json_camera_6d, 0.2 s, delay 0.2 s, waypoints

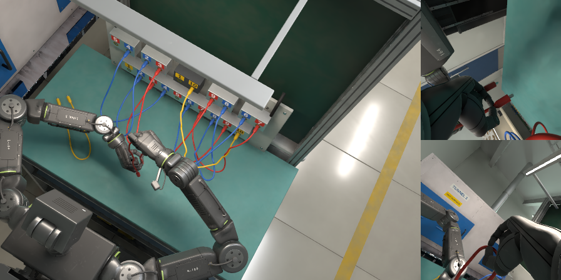R -242 1 1371, -66 -20 72, -41 -72 -56, 0, tips 14 31 91, 16 45 91, 5 38 53, -8 36 47, -18 35 43. L -240 86 1608, 87 25 43, 16 -96 23, 0, tips 14 -31 91, 16 -44 93, 5 -38 52, -8 -35 47, -18 -35 43. Base. Camera 1710, 13 -37 -92
{"right": {"position": [-0.242, 0.001, 1.371], "rotation": [-0.631, 0.667, -0.396, -0.406, -0.719, -0.564], "gripper": 0.000, "thumb": [0.014, 0.031, 0.091], "index": [0.016, 0.045, 0.091], "middle": [0.005, 0.038, 0.053], "ring": [-0.008, 0.036, 0.047], "little": [-0.018, 0.035, 0.043]}, "left": {"position": [-0.240, 0.086, 1.608], "rotation": [-0.470, 0.129, 0.873, 0.159, -0.960, 0.228], "gripper": 0.000, "thumb": [0.014, -0.031, 0.091], "index": [0.016, -0.044, 0.093], "middle": [0.005, -0.038, 0.052], "ring": [-0.008, -0.035, 0.047], "little": [-0.018, -0.035, 0.043]}, "base": [0.000, 0.000, 0.000]}

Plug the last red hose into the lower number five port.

{"right": {"position": [-0.236, -0.003, 1.375], "rotation": [-0.628, 0.673, -0.392, -0.420, -0.716, -0.558], "gripper": 0.000, "thumb": [0.017, 0.048, 0.080], "index": [0.019, 0.031, 0.082], "middle": [0.005, 0.037, 0.054], "ring": [-0.009, 0.035, 0.047], "little": [-0.018, 0.035, 0.043]}, "left": {"position": [-0.238, 0.082, 1.608], "rotation": [-0.462, 0.080, 0.883, 0.182, -0.966, 0.182], "gripper": 0.000, "thumb": [0.016, -0.042, 0.085], "index": [0.019, -0.032, 0.085], "middle": [0.005, -0.038, 0.053], "ring": [-0.008, -0.035, 0.047], "little": [-0.018, -0.034, 0.043]}, "base": [0.000, 0.000, 0.000]}
